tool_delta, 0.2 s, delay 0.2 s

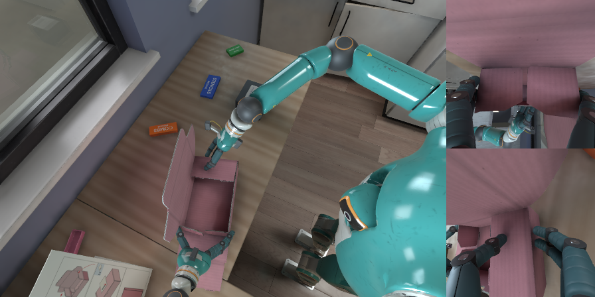R -78 742 349, -55 78 -29, 14 43 89, 43, tips 0 -31 145, 12 28 146, -12 30 146. L -84 784 133, 23 54 81, -96 -1 28, 126, tips 0 93 133, 12 -74 147, -12 -77 145. Base. Camera 824, -4 88 47, 100 4 0

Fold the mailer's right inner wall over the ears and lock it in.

R489503520464496480491t500505500i500498500m500495500 L500500500t500499502i500501500m500502501 B500500500
